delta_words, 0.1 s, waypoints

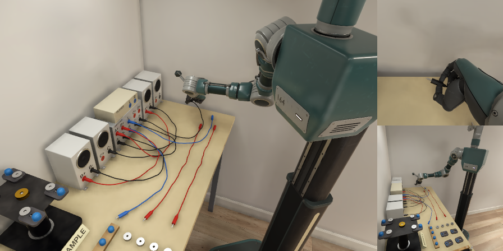R 42 716 1158, -28 92 27, 69 0 72, 1, tips 19 35 106, 18 57 107, 6 45 63, -10 43 56, -22 42 51. Base. Camera 776, 3 60 80, 100 -4 0

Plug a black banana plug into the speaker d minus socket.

R left 62 down 10 away 36 ccw 16 close 1t501509496i502491495m500500501r500501499l500500500 B500500500
